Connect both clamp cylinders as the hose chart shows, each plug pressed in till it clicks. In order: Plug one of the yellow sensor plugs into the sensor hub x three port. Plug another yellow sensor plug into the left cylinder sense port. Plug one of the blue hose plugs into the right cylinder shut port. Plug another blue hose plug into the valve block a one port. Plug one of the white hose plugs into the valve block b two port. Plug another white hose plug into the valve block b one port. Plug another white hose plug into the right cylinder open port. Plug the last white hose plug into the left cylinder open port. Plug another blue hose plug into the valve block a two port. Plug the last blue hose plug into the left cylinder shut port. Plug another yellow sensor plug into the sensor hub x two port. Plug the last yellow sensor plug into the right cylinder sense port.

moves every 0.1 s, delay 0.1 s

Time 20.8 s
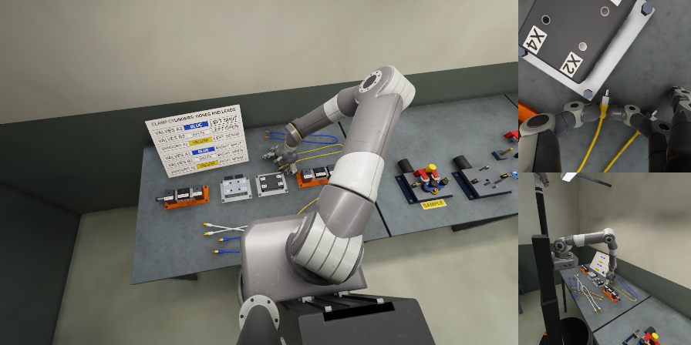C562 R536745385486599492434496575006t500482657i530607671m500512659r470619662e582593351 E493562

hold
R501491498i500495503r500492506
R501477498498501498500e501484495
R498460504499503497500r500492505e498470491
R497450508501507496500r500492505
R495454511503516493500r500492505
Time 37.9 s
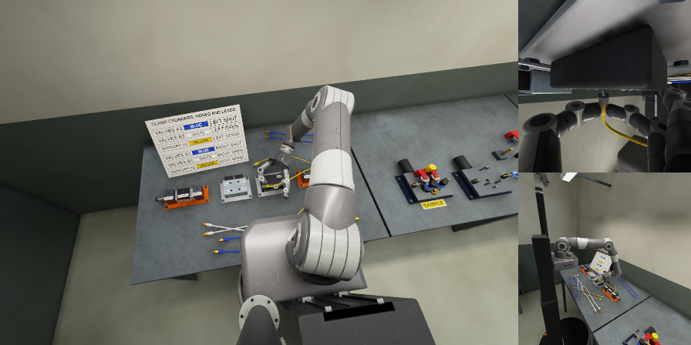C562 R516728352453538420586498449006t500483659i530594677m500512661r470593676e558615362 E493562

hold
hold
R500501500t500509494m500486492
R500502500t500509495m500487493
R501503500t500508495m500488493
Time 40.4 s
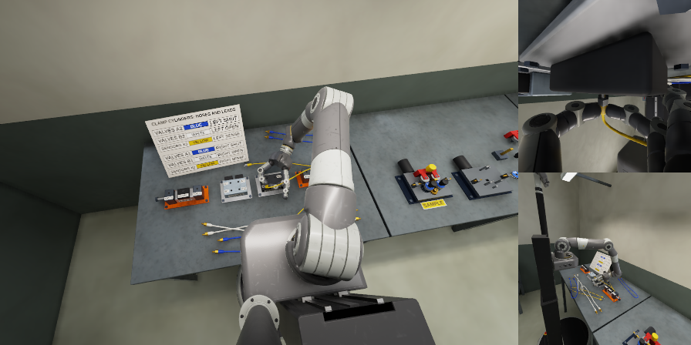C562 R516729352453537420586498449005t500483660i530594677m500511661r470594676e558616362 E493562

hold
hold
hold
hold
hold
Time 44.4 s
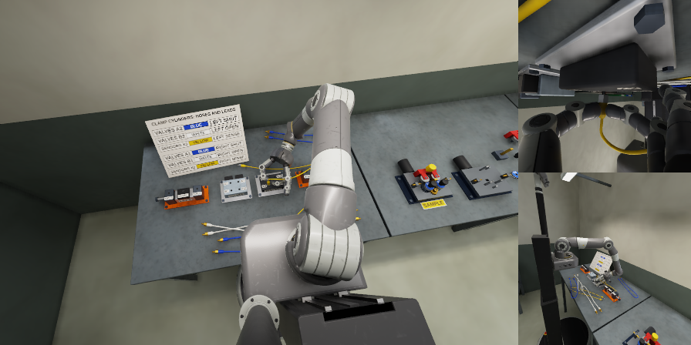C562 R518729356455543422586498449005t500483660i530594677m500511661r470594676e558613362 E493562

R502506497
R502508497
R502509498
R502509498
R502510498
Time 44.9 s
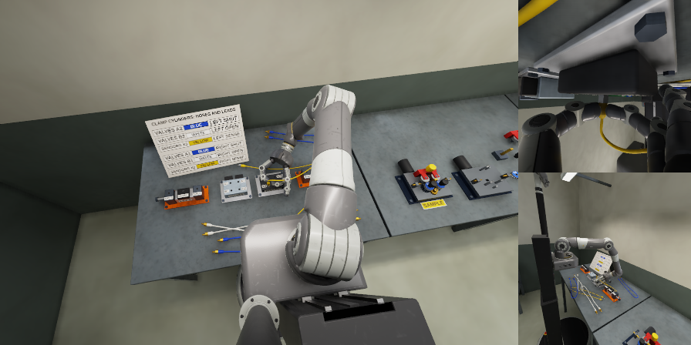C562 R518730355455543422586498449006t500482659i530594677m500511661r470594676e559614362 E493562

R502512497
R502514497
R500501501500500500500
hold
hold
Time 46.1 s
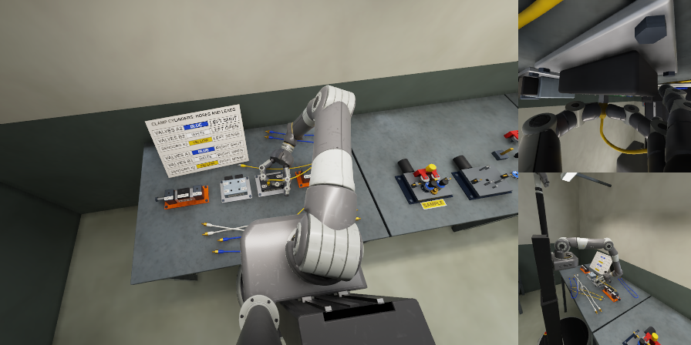C562 R518730356454543422586499449006t500483659i530595676m500512661r470595676e559615362 E493562

Rt500491499i500521487m500512499r500523484
R500501501t500489500i500517488m500514501r500516488
R501499502t500494500m500508501r500510492
R504495510t500498500i500506494m500502501
R506491521
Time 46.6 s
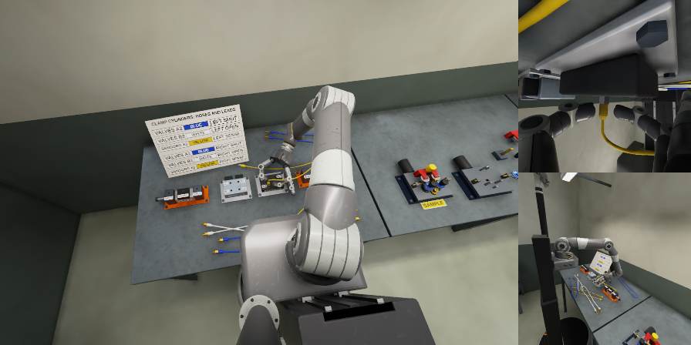C562 R518731356454543422586499449026t500474658i530621661m500523660r470623658e559615362 E493562

R503486536i500504496
R498481547
R490479551500499500500i500505496
R485479547502497499500i500505496
R485484532508490497500i500503497
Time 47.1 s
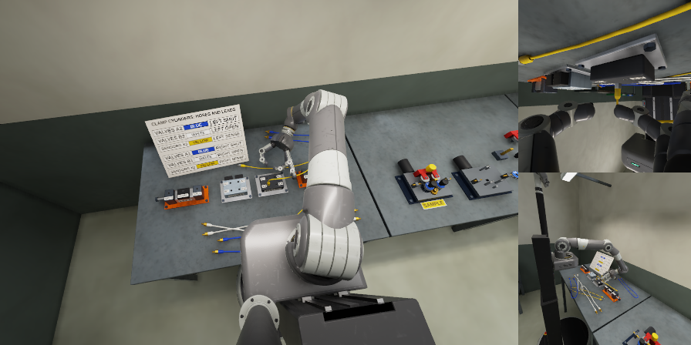C562 R518722376455543422586499449027t500474658i530622659m500524660r470625656e554620363 E493562

R488490517514482494500r500499500
R490494508517477493500e470466501
R492496505519476494500i500503497
R494498504520476496500
R494499502520477498500r500501500
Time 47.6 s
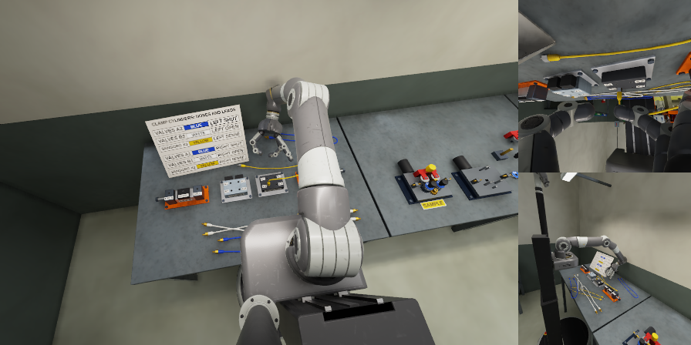C562 R513718387485566426598499480027t500474658i530622660m500524660r470624657e539609363 E493562

R493499500520477500500
R493500499520477501500
R493501499520477503500
R494502498520477505500
R494503498519477507500e501463484
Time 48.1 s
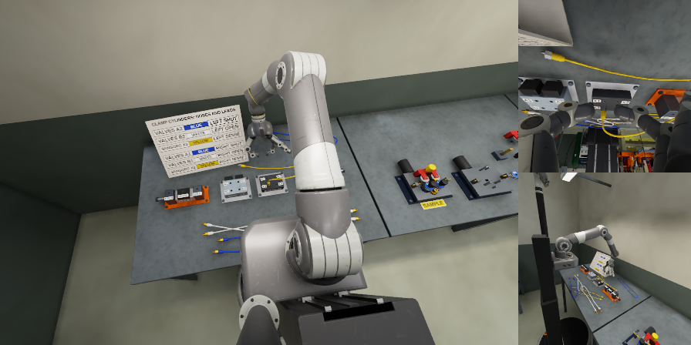C562 R510718388510587452598499519027t500474658i530622659m500524660r470625657e530584358 E493562

R494504497518477508500e504469485
R494505497518477510500e506473487
R494507496517477511500e508477489
R494510496516477513500
R494513495514478514500
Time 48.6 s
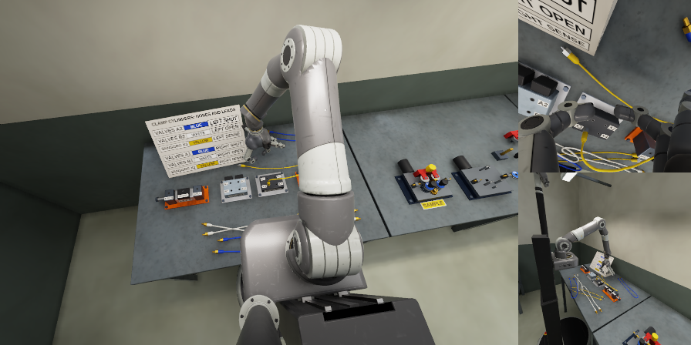C562 R507721387508599493577499564027t500474658i530622659m500524660r470625657e532568350 E493562

R494519495510482512500
R495524495507488509500
R498524498504494505500
R500519500
R500511500
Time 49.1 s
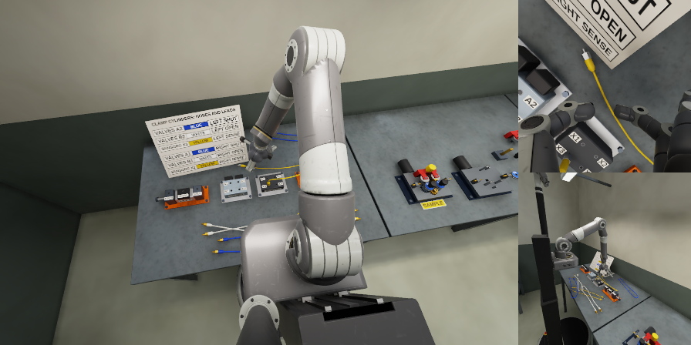C562 R503732385489599510556498583027t500474658i530622659m500524660r470625657e533571352 E493562

hold
hold
hold
R501509501
R502518501
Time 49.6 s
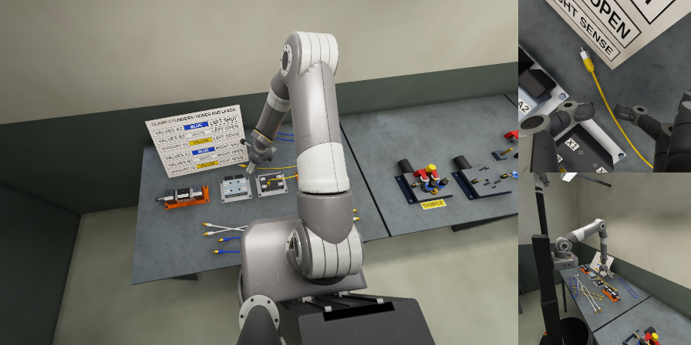C562 R503735385488599510556498583027t500474658i530622659m500524660r470625657e532573353 E493562

R501518501
R501513501
R500510499
R500509499
R500507500
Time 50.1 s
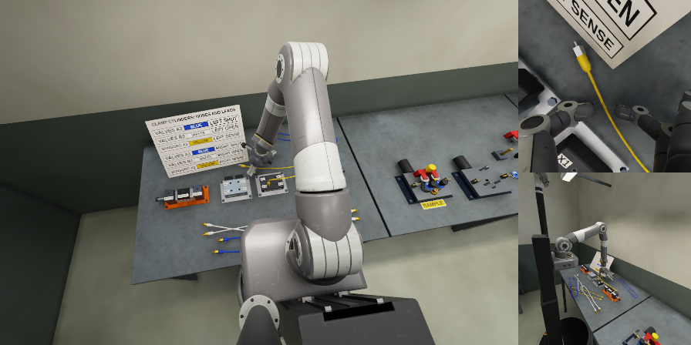C562 R503743385488599510556498583027t500474658i530622659m500524660r470625657e529580356 E493562

R500505500
R500503500
hold
hold
Rt500505500i500503497m500495500
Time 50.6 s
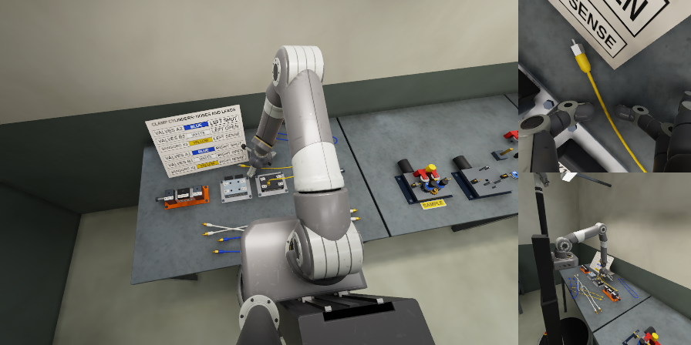C562 R503745385489599510556498583027t500474657i530622659m500524660r470625657e528582356 E493562

hold
Rm500495500
Rt500503500i500503497m500495500
Rt500502501
Rt500503501m500496501
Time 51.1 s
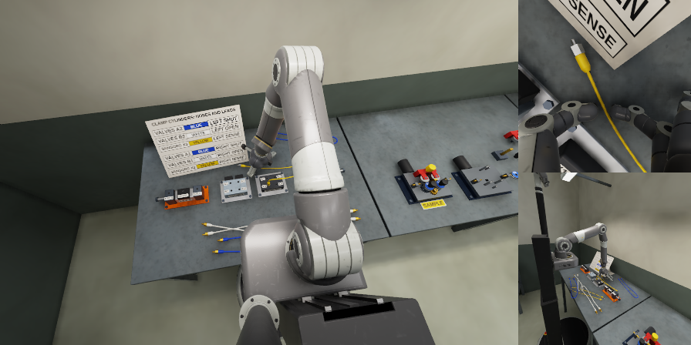C562 R503745385489599510556498583016t500479657i530621660m500518660r470625657e527582356 E493562

Rt500503501m500496501
Rt500503500m500495500
Rt500504500m500495500
Rt500504500m500495500
Rm500495500
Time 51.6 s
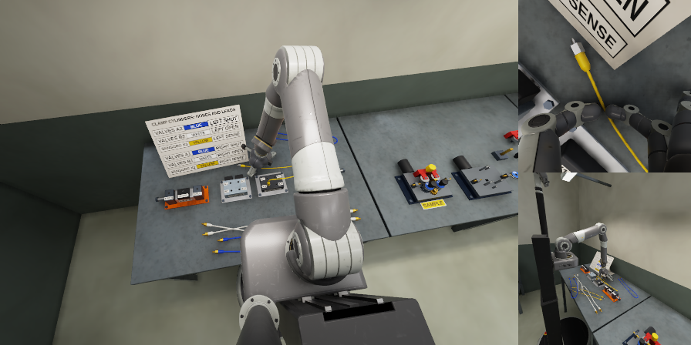C562 R503745385489599510556498583004t500483657i530621660m500510660r470625657e527581356 E493562

Rt500504500m500495500
Rm500495500
Rt500504500m500495500
Rt500505500
Rt500501499m500497498
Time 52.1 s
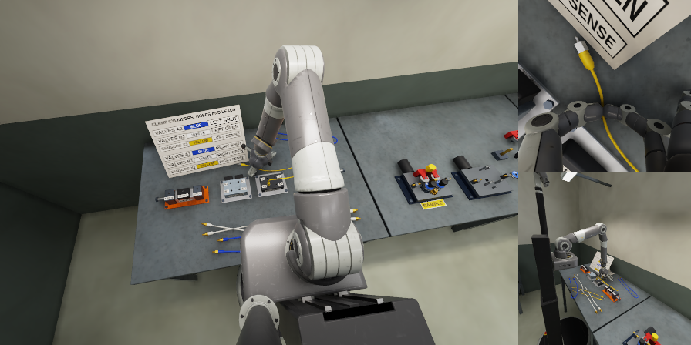C562 R503745385489599510556498583000t500486658i530621660m500506661r470625657e527581356 E493562

Rt500504497i500501499m500492495r500497503
Rt500507495i500497503m500488492r500493506
Rt500508496i500493505m500487492r500491508
Ri500492506r500492506
R500501500i500492506r500491507
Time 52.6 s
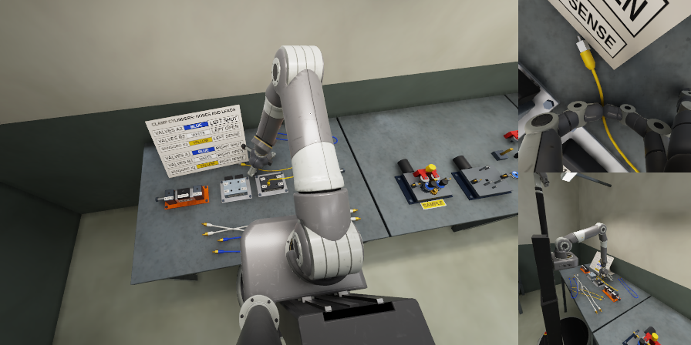C562 R503745385489599510556498583000t500486658i530615665m500506660r470621661e527581356 E493562

Ri500492505r500489508
Ri500494504
Rr500491506
Ri500495503
R498501497i500496502
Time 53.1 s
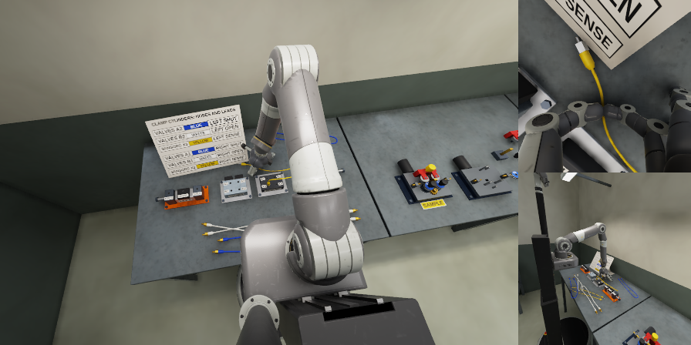C562 R504744386490599512556496583000t500487658i530606671m500506661r470614666e524581355 E493562

R498493497r500494504
R498481498i500498501
R498465504498500502500i500497502
R501454512i500496502
R512460524499501501500i500498501e551482492
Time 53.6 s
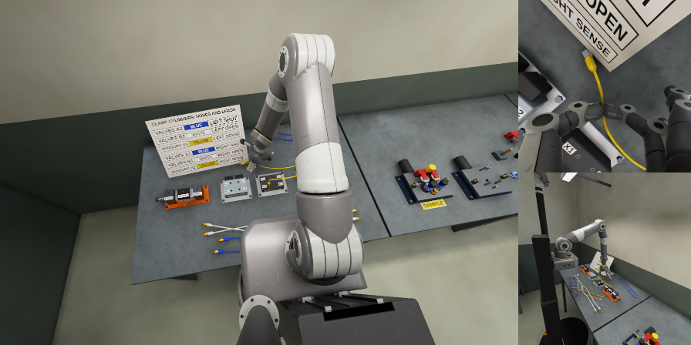C562 R503733387489599511556497583000t500487658i530601674m500506661r470603674e530574353 E493562

R523473534499502501500e554496497
R532489540499504501500i500499500e547509503
R536503538499506500500t500506496m500489493e537518506
R533522526500507500500t500507496i500498500m500488493
R528536513500507500500t500505497i500497501m500491495
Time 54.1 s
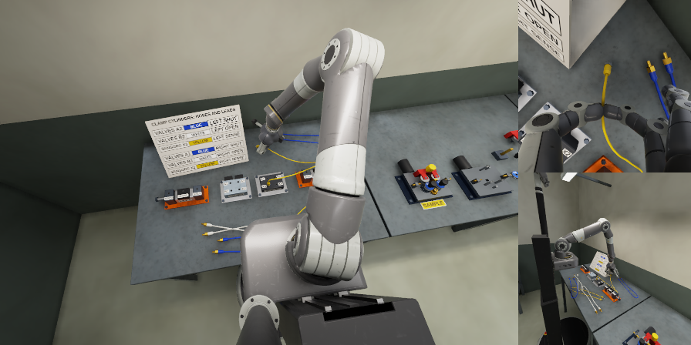C562 R518725405489599510562499579000t500487658i530598675m500506661r470602674e553572352 E493562

R523540502501505500500t500506497i500497501m500490494
R518535496t500507496m500489493
R513525494m500487493
R510515495m500487492
R506509496
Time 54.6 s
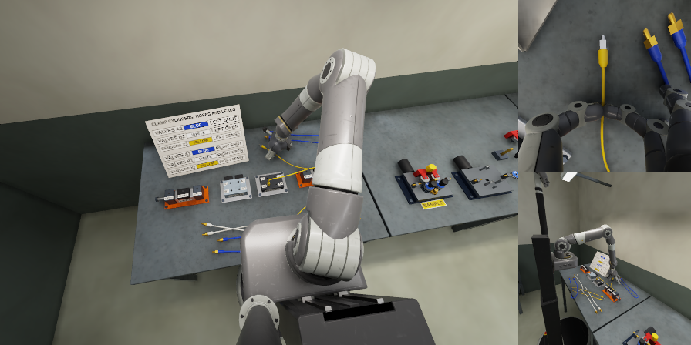C562 R528742406490599512566497575000t500486658i530595676m500506661r470604673e557586357 E493562

Rt500508495
hold
hold
R502505498
hold
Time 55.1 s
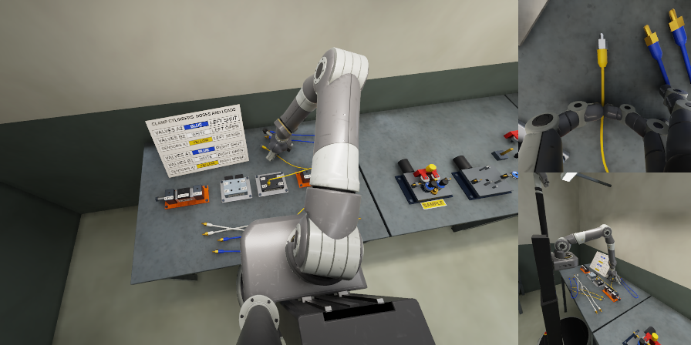C562 R529742405492599514566495575000t500486658i530595676m500506661r470605672e553585358 E493562

R500500500500500500500
hold
R499501500
hold
hold
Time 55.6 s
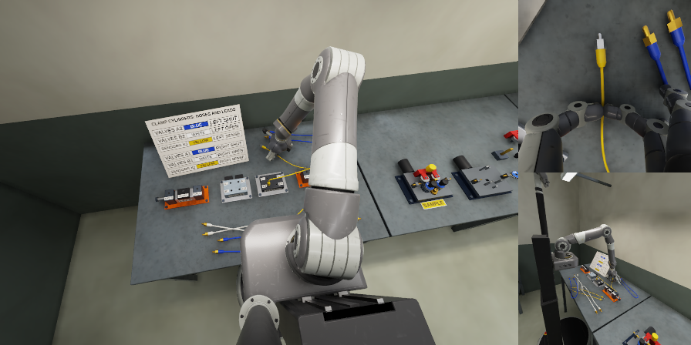C562 R529742406493599515565493575000t500486658i530595676m500506661r470603673e551584358 E493562

R499501499
hold
R500500500500500500500
hold
R500500500
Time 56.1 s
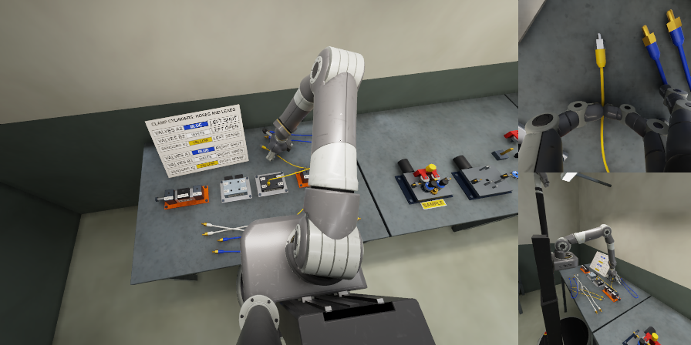C562 R529742406493599515565493575000t500486658i530595676m500506661r470603673e551584358 E493562

hold
Ri500501500r500505497
Rt500502497i500509496m500496495r500507496
Rt500493499i500520489m500509498r500512492
Rt500488500i500521487m500517499r500514489
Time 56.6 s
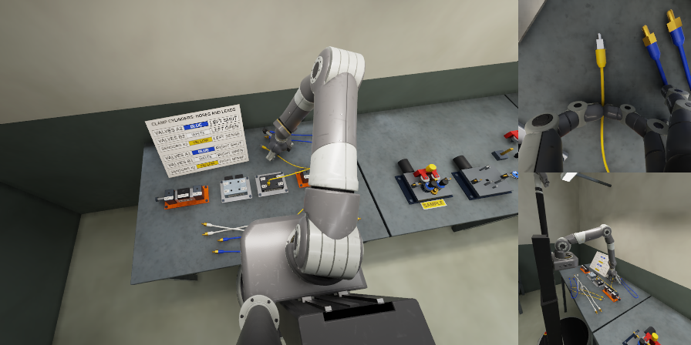C562 R529742406493599515565493575000t500486658i530597675m500506661r470606672e551584357 E493562

Rt500487501i500516489m500518501
Rt500492501i500513490m500511501r500508494
Rt500496500r500508493
hold
Rr500503497
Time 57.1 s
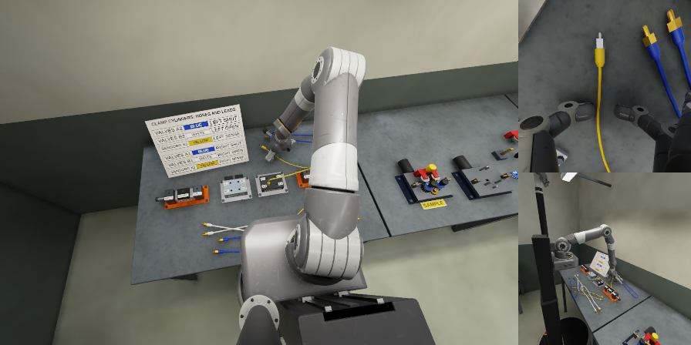C562 R529742406493599514565494575026t500474658i530624658m500524660r470623659e552585357 E493562

hold
hold
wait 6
R501499498498500502500
R500496497497501504500
R497490499
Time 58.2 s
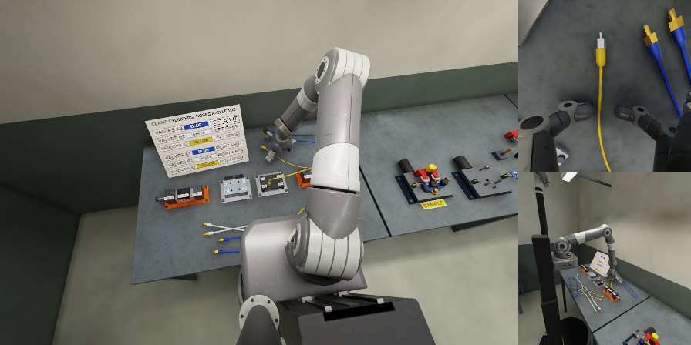C562 R529742405491599513566496575027t500473658i530624657m500524660r470624657e554585357 E493562

R492485502499500501500
R489483503
R487485505
R482492507
R475497510
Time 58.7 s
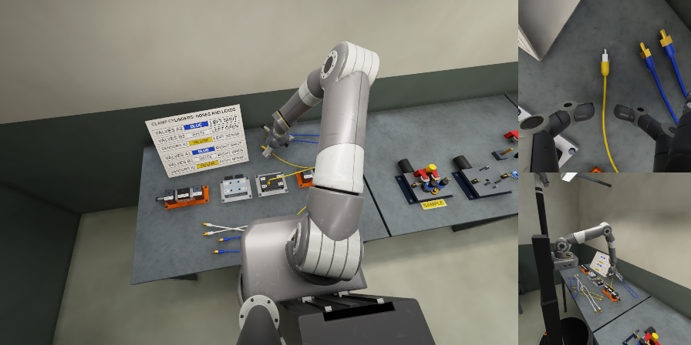C562 R524734407489599512566498575027t500473658i530624657m500524660r470624657e556581355 E493562

R470500511
R473500511
R485500505
R496500501
hold
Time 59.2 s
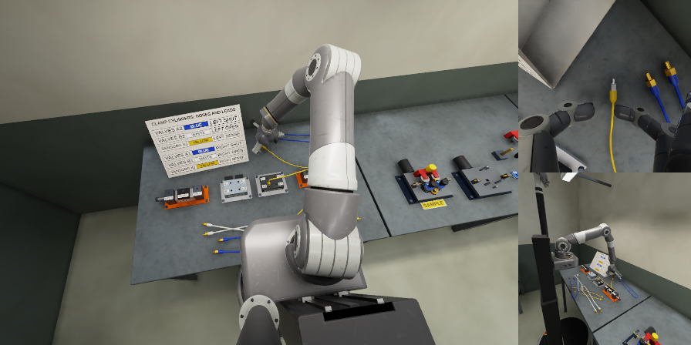C562 R512734411490599511566498575027t500473658i530624657m500524660r470624657e548583357 E493562

hold
R500489499500502500500
R501477497499507499500
R502467492498516498500e492469487
R502462487498525498500
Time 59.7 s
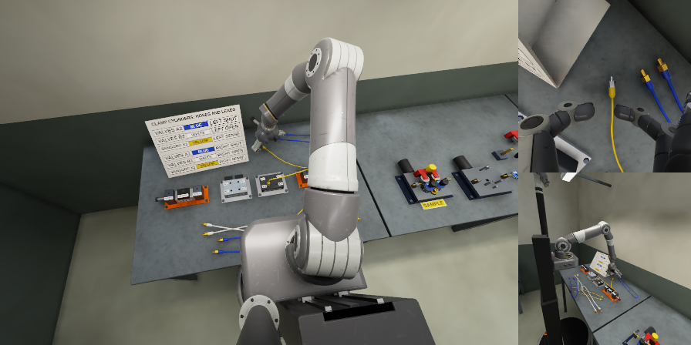C562 R512728410491599511572498569027t500473658i530624657m500524660r470624657e547579356 E493562

R503460485497529498500
R503462484496530498500
R503465485496530498500
R503468485496530499500
R502472487496530499500
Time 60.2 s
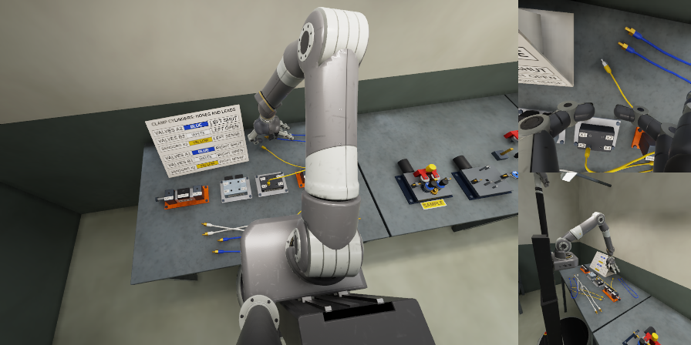C562 R514707402500600509598498521027t500473658i530624657m500524660r470624657e538559345 E493562

R503476489495529499500e494485487
R502481492495529500500
R502486495496530501500
R501491497496530501500
R500495499496529501500
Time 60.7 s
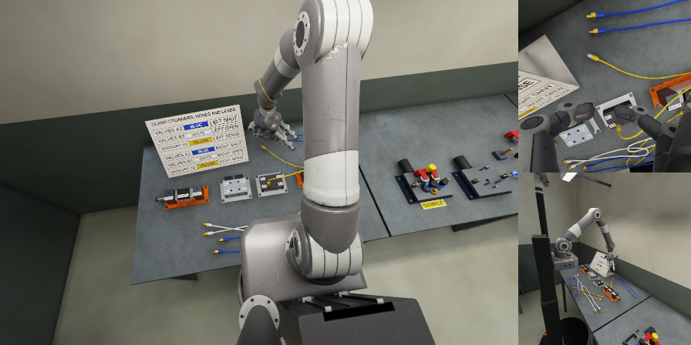C562 R515696397502600501593499464027t500473658i530624657m500524660r470624657e534551337 E493562

R500499502496529502500
R500503505497529502500
R500507508498529502500e500510508
R498511510498529503500
R499517513498529503500
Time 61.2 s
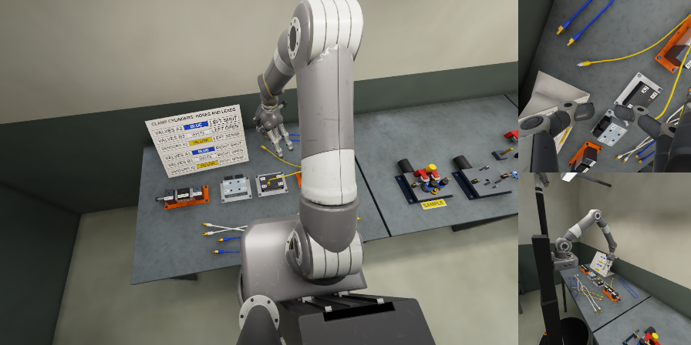C562 R515697399497600495559498419027t500473658i530624657m500524660r470624657e532553339 E493562

R498521517499529503500
R497527520499529504500
R497532521500529504500e486528518
R497539522500529504500e476534518
R496544523501526503500e475540518
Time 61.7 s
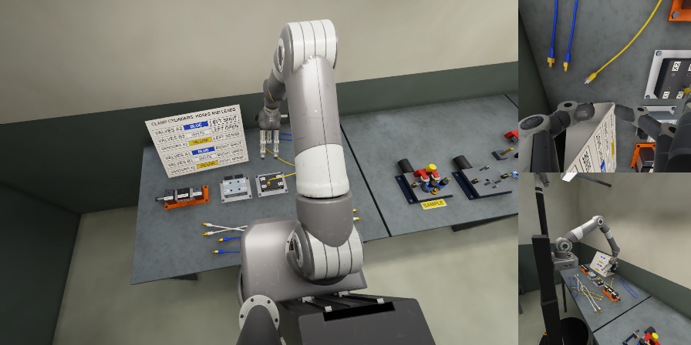C562 R513712409487599497506497400027t500473658i530624657m500524660r470624657e528565348 E493562

R498544517501517502500e479539515
R499539509502508501500e483533511
R500530504e487525507
R500520501e490517504
R500510500
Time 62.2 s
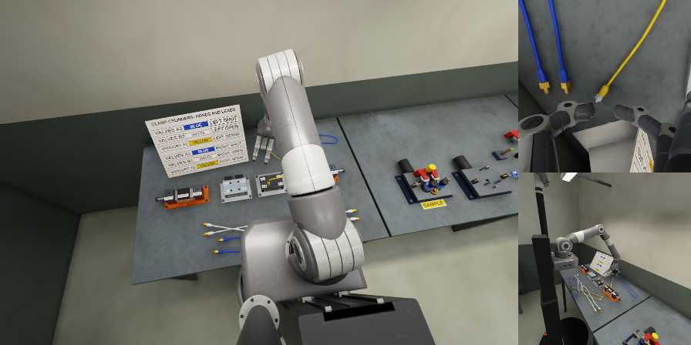C562 R512732416484599500483498401027t500473658i530624657m500524660r470624657e518585356 E493562

hold
hold
R500499499500500500500
R500502499
R499510500
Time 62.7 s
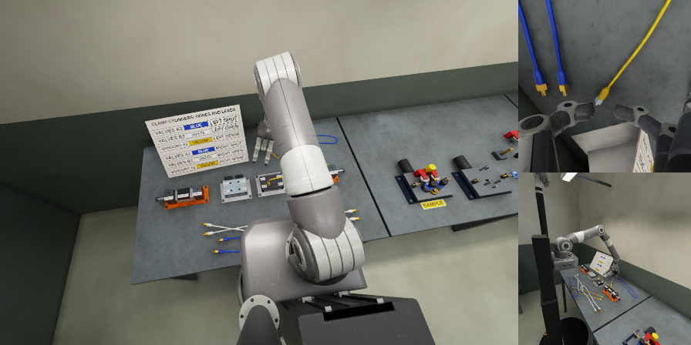C562 R512734416485599501483498401027t500473658i530624657m500524660r470624657e517587356 E493562

R499518500
R499519500
R500515500
R500510500
R500507500
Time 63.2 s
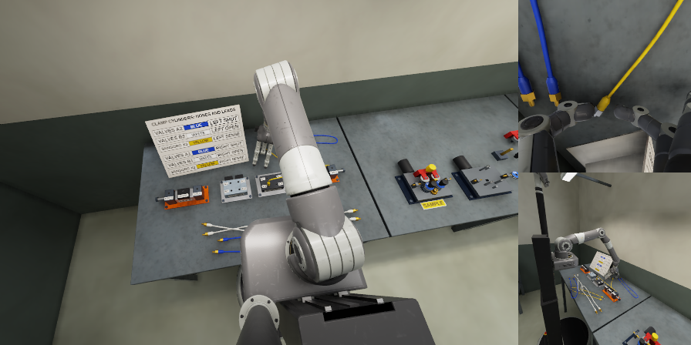C562 R512742416485599500483498401027t500473658i530624657m500524660r470624657e516593358 E493562

R500506500
R500505500
R500503500
hold
hold
Rt500505500m500495500
